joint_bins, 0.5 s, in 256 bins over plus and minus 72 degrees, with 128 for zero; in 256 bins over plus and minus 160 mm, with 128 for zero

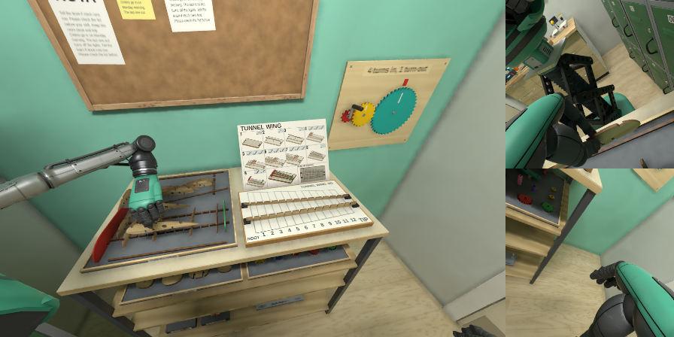R joints 80 106 -125 119 -164 18 -114, 301 -432 791, 0 0 -100, 100 0 0, 96, tips 15 -12 123, 21 106 124, 4 106 125, -13 107 122, -28 104 102. L joints 70 75 -71 88 115 -115 -129, 340 401 975, -9 -5 -99, 84 53 -10, 0, tips 15 -38 124, 16 -52 125, 6 -44 66, -10 -40 59, -21 -40 54. Torso joints 301. Base. Head 15 30. Camera 117 24 1375, 79 23 -56, 27 -96 -2

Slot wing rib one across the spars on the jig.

128 128 128 128 128 128 128 255 128 128 128 128 128 128 128 128 128 128 128 128 128 128 128 131 119 129 125 140 147 166 0 128 128 128 128 128 128 128 127 127 127 127 127 128 127 127 128 128 128 128 128 128
